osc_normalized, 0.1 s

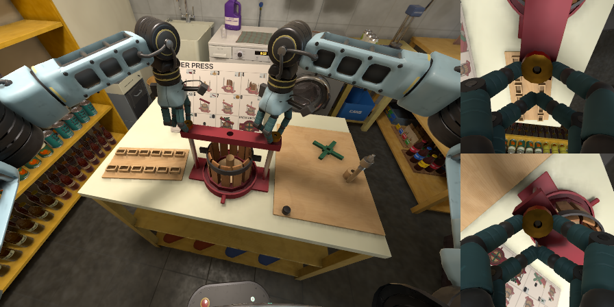R 492 -144 1076, -3 1 -100, -63 78 2, 23, tips 19 -19 130, 19 20 131, -19 5 125, -19 -5 126. L 546 113 1076, 0 1 -100, -99 10 0, 23, tips 19 19 131, 19 -20 131, -19 -5 127, -19 4 126. Base. Head -4 50. Camera 129 -5 1422, 64 -5 -76, -7 -100 0

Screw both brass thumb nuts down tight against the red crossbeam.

[0.000, 0.000, 0.000, 0.000, 0.000, 0.000, 0.85, 0.000, 0.000, 0.000, 0.000, 0.000, 0.000, 0.000, 0.000, 0.000, 0.000, 0.000, 0.000, 0.012, -0.007, 0.000, -0.013, 0.003, -0.160, 0.85, 0.000, 0.000, 0.000, 0.000, 0.000, 0.000, 0.000, 0.000, 0.000, 0.000, 0.000, 0.000, 0.000, 0.000, 0.000, 0.000, 0.000]
